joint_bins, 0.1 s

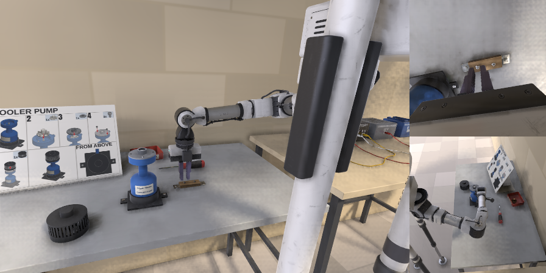R joints 32 82 -101 115 -101 84 -93, 629 191 42, 0 0 -100, -5 -100 0, 14. Torso joints 685. Base. Camera -93 407 441, 88 -36 -31, -36 -93 4

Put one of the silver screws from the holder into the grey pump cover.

128 127 127 128 127 127 128 32 128 128 128 128
